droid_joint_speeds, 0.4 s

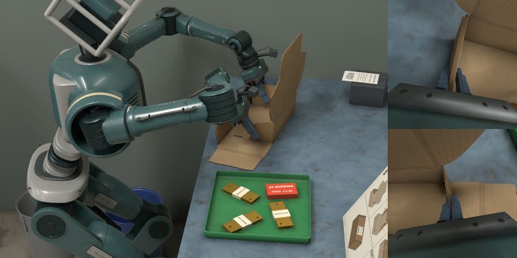R joints 103 12 -106 104 -112 85 -69, 484 -15 30, 52 -15 -84, -28 -96 -1, 2. L joints 94 51 -95 98 -96 62 -160, 561 209 34, 40 -23 -89, -48 -88 1, 16. Torso joints 241. Base. Camera 203 -1674 1040, 5 86 -51, 100 -8 -4

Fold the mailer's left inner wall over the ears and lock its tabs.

[0.00, 0.00, 0.00, 0.00, 0.00, 0.00, 0.00, 1.00, 0.00, 0.00, 0.00, 0.00, 0.00, 0.00, -0.01, 0.93, 0.000, 0.000, 0.000, 0.000]
